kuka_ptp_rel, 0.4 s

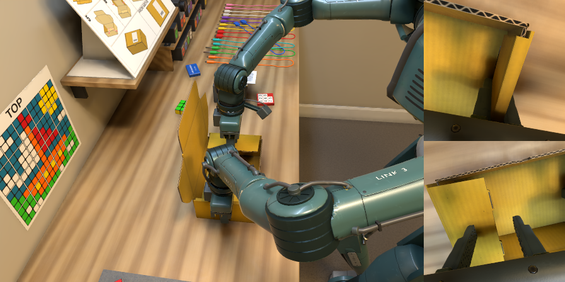R joints 81 20 -97 83 84 -76 62, 488 -48 877, 0 6 -100, -4 100 6, 54. L joints 80 25 -112 82 84 -63 62, 485 119 795, 1 -1 -100, -3 100 -1, 9. Torso joints 421. Base. Camera 379 624 1553, 17 -70 -69, -98 -18 -6

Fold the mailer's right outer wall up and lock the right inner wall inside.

R: PTP_REL {A1 -0.05, A2 -2.03, A3 -1.47, A4 -0.65, A5 -2.53, A6 -0.38, A7 2.66}
R: GRIP(39.6)
L: PTP_REL {A1 -0.02, A2 0.04, A3 0.01, A4 -0.03, A5 0.03, A6 0.03, A7 -0.08}
L: GRIP(6.3)
